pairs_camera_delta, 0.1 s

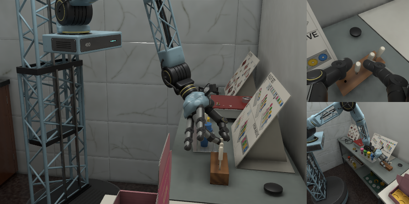R 219 115 1107, 49 77 -40, -74 14 -66, 20, tips 0 -23 176, 30 119 162, 0 21 178, -30 125 157. Camera 527, 0 -96 -27

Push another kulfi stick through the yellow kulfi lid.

position x=+0 y=+3 z=+1 grip=+1 thumb thumb_x=+0 thumb_y=+0 thumb_z=+0 index index_x=+0 index_y=+6 index_z=-6 middle middle_x=+0 middle_y=+0 middle_z=+0 ring ring_x=+0 ring_y=+0 ring_z=+0
